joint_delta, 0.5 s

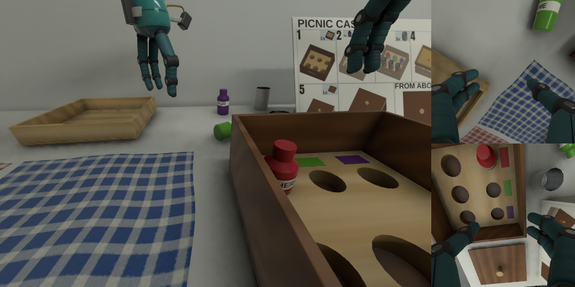R joints 106 80 -68 129 105 -90 74, 379 -199 980, 0 0 -100, 100 1 0, 73, tips 0 -46 146, 12 45 147, -12 45 146. L joints 103 50 -69 88 -88 93 -80, 541 115 929, 0 0 -100, -77 -64 0, 74, tips 0 46 146, 12 -45 147, -12 -45 147. Torso joints 427. Base. Head 0 30. Camera 193 0 986, 87 0 -50, 0 -100 0

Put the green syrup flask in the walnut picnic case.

R501498500500500499503501t500500500i500500500m500501500 L499503501503500499500501t500499500i500500500m500500500 B503430449
